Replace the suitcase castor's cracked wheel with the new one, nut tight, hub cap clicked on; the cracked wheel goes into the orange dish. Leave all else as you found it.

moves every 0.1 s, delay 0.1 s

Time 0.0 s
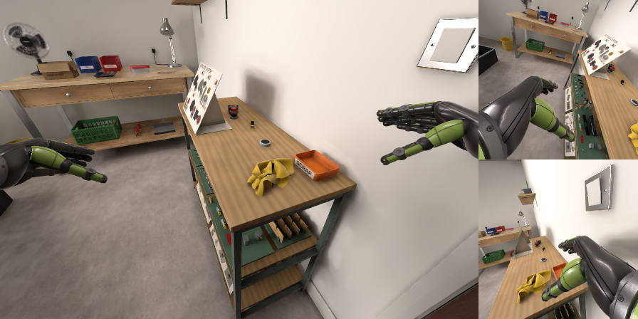C534 R574539335433556549532463587096t515488623i521606624m504606625r487607622l472604602e636569243 L428553330555565552569499428096t515512623i521394624m504394625r487393622l472396602e372569249

hold
B501504500
B503513500
R498499501 B505526500
B508539500
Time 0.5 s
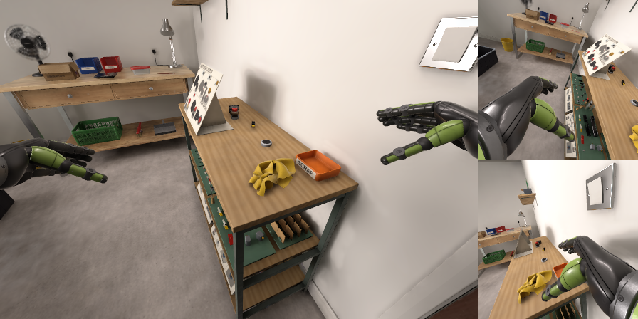C534 R574539335433555549532463587096t515488623i521606624m504606625r487607622l472604602e634569243 L427552330554566552569500428096t515512623i521394624m504394625r487393622l472396602e370569249

B511549500
B512556500
B513561500
B513562499
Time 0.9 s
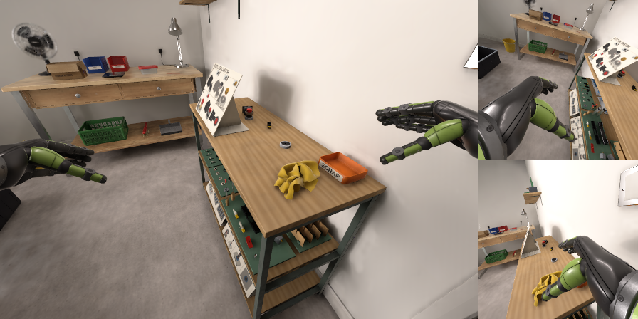C534 R574539335433556549532463587096t515488623i521606624m504606625r487607622l472604602e639569242 L427553330555565552570499428096t515512623i521394624m504394625r487393622l472396602e375569248

B513560499
B511555500
B510548500
L502498500 B508538500
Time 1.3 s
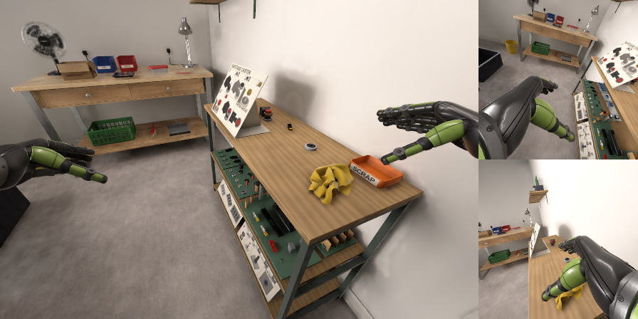C534 R574539335433556549532463587096t515488623i521606624m504606625r487607622l472604602e639569242 L428553330555565552569499428096t515512623i521394624m504394625r487393622l472396602e375569249

B506526500
B503513500
B502505499
B506504497
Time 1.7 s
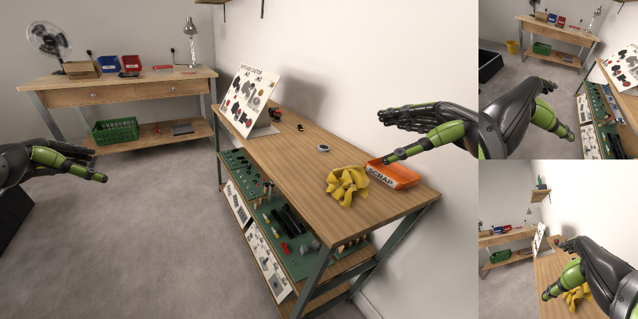C534 R575539335433556549532463587096t515488623i521606624m504606625r487607622l472604602e636570243 L428553330555565552569499428096t515512623i521394624m504394625r487393622l472396602e372569250

B513508494
B520513491
B526518489
B532522486
